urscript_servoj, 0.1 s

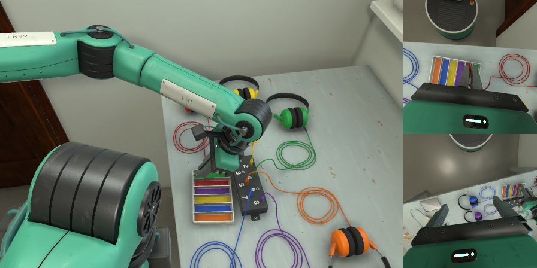R joints 107 33 -88 102 -74 97 -109, 547 -111 338, 0 0 -100, 0 100 0, 110. L joints 75 24 -83 58 -88 107 -148, 656 213 71, -46 3 -89, 5 100 0, 6. Torso joints 636. Camera 612 -236 764, 5 63 -77, 100 -8 0
servoj([1.8641, 0.5734, -1.5443, 1.7872, -1.2922, 1.6969, -1.9055]) # right
rq_move(0) # right
servoj([1.3164, 0.4230, -1.4515, 1.0172, -1.5301, 1.8698, -2.5762]) # left
rq_move(240) # left
set_torso([0.636])

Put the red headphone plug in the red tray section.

servoj([1.8636, 0.5739, -1.5444, 1.7886, -1.2923, 1.6961, -1.9046]) # right
servoj([1.3271, 0.4063, -1.4926, 0.9802, -1.4942, 1.8731, -2.5924]) # left
rq_move(255) # left
